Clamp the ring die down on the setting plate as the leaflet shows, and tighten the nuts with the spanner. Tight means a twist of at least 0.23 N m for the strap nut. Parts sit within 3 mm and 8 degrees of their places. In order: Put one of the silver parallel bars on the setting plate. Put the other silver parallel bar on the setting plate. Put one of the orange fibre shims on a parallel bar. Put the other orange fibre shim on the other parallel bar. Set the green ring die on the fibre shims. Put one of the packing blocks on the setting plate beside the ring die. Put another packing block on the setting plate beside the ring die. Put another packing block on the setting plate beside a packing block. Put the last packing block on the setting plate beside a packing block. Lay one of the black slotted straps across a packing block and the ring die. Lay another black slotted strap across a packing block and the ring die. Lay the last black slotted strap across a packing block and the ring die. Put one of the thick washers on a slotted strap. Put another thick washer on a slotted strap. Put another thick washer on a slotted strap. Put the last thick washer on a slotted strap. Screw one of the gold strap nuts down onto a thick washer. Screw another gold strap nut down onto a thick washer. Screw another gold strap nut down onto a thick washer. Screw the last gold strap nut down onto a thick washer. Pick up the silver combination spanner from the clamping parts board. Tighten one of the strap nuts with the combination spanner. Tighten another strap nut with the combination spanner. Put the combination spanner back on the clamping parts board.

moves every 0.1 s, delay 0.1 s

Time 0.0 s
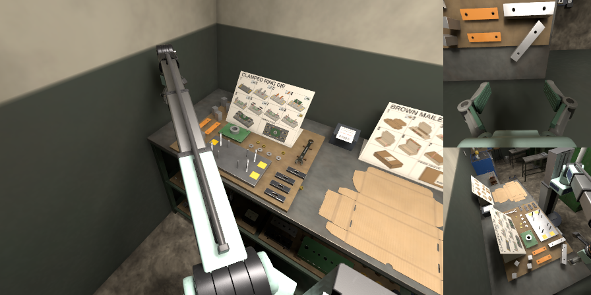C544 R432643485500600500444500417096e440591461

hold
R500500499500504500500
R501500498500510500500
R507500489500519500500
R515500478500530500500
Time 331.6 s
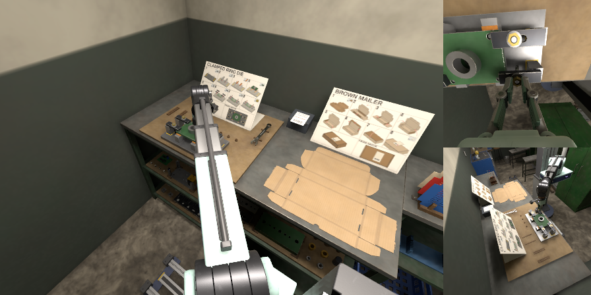C544 R477665441500600500580500439016e481610417

R501500500500568500500
R501500500500575500500
R501500500500577499500
R501500500500578499500
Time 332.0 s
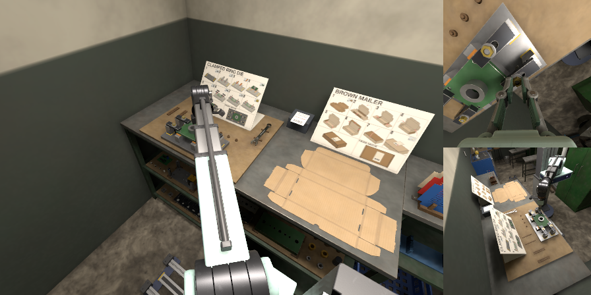C544 R477665441500600500518500402016e481610416

R501500499500578499500
R501500499500578500500
R501500499500578500500
R501500499500578500500
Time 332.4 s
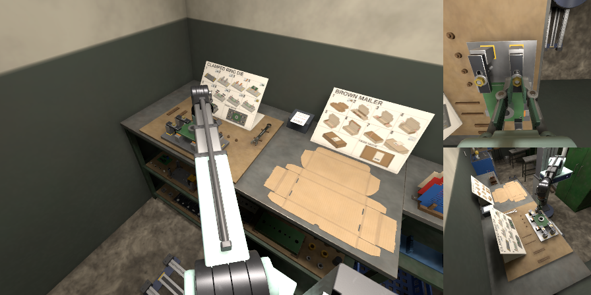C544 R477665441500600500434500425016e481610416

R501500499500578500500
R500500499500578500500
R500500498500578500500
R500500498500578500500
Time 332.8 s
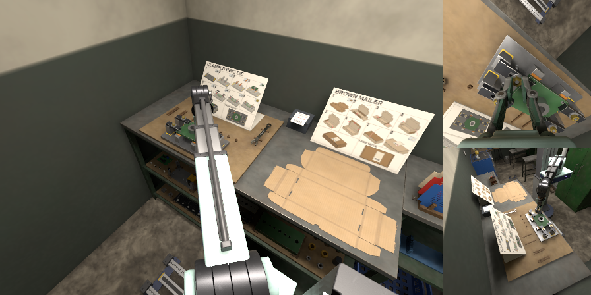C544 R477665441500600500400500504016e481610416

R500500498500578500500
R500500499499578500500
R500500499500578501500
R499500499500578501500
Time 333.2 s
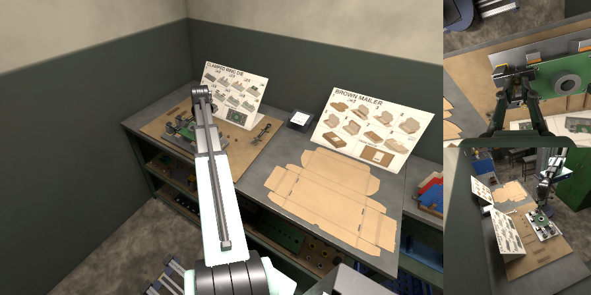C544 R477665441500600500441500581016e481610416

R499500499500577500500
R499500499500577500500
R499500499500578500500
R499500499500576500500
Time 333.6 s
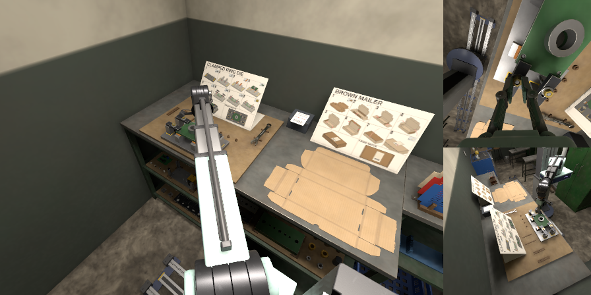C544 R477665441500600500525500597016e481611416

R499500500500567500500
R499500500500555500500
R499500500500539500500
R499500500500525500510
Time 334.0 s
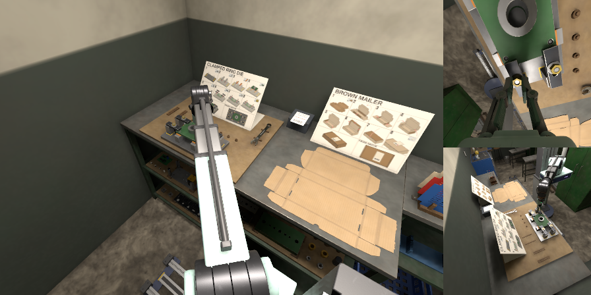C544 R477665441500600500584500554016e481611416

R500500500500513500508
hold
hold
R500500500
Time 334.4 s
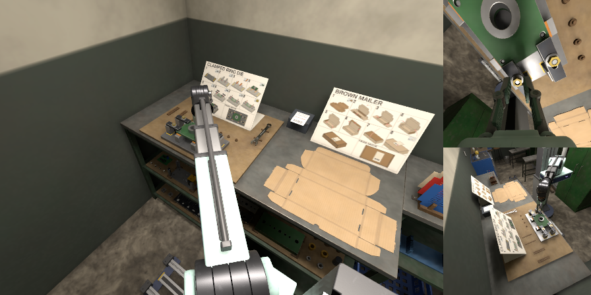C544 R477665441500600500592500540024e481611417

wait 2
R500500500500475500500
R500500500500450500500
R500500500500431500500
R500500500500425501500
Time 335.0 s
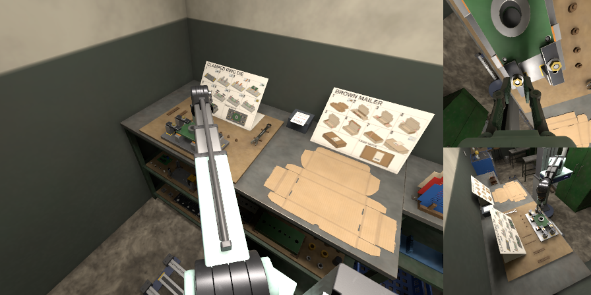C544 R477665441500600500580500560024e481611416

R500500500500423501500
R500500500500423500500
R500500500500423500500
R500500500500422500500
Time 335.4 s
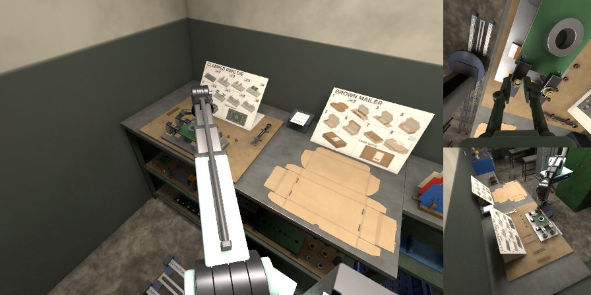C544 R477665441500600500507500600024e481611416

R500500500500422500500
R500500500500422500500
R500500500500422500500
R500500500500422500500
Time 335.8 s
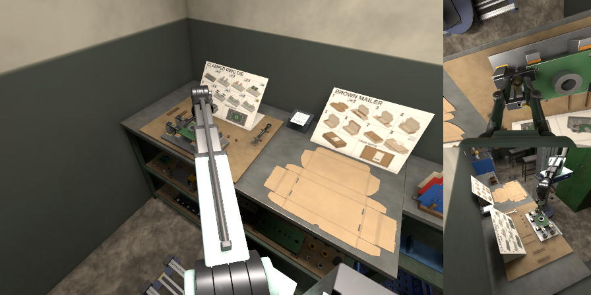C544 R477665441500600500426500568024e481611416

R500500500500422500500
R500500500500422500500
R500500500500422500500
R500500500500422500500
